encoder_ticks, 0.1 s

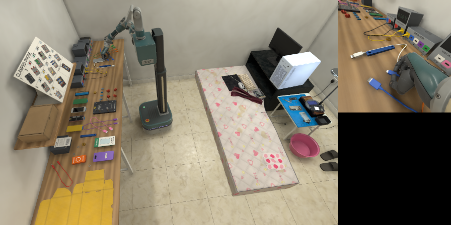R joints 62 81 -102 70 -17 51 101, 418 -449 1, -12 38 -92, 87 49 9, 2, tips 18 33 107, 19 57 108, 7 43 70, -10 40 63, -21 39 56. Torso joints 700. Base. Camera 195 1417 1305, -16 -58 -80, -96 27 -1
2748,2975,891,2844,1856,2631,3200,2,18,33,107,19,57,108,7,43,70,-10,40,63,-21,39,56,700,0,0,2048

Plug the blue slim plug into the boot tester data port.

2745,2970,887,2835,1856,2638,3203,0,19,42,103,21,49,104,7,43,68,-10,41,60,-21,40,55,700,0,0,2048
